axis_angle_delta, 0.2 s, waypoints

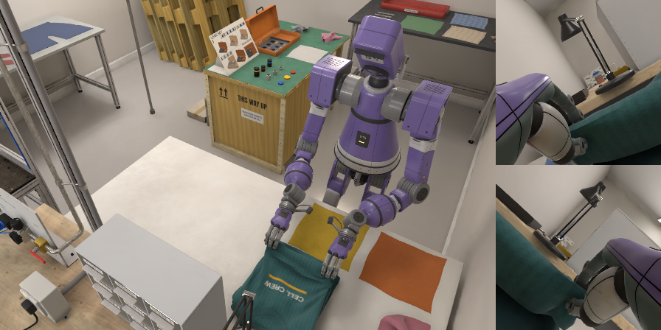R 543 -104 909, 67 -1 -74, 73 20 65, 3, tips 19 41 122, 21 60 126, 4 58 125, -13 54 123. L 540 107 908, 67 0 -74, -74 -9 -67, 8, tips 12 -38 123, 22 -59 125, 4 -62 125, -13 -56 122. Base. Camera 1285 310 2067, -61 -43 -67, -57 82 -2

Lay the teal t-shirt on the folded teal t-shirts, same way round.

right position: -1.5 0.0 -1.5; gripper: 0.0; thumb: -0.2 1.5 -0.6; index: -0.1 -1.4 -0.5; middle: 0.0 -0.5 -0.3; ring: 0.0 -0.1 0.0
left position: -1.6 0.0 -1.5; gripper: 0.0; thumb: 0.5 -1.6 -0.6; index: -0.2 1.1 -0.4; middle: 0.0 0.7 -0.3; ring: 0.0 0.1 -0.1
base: 0.0 0.0 0.0
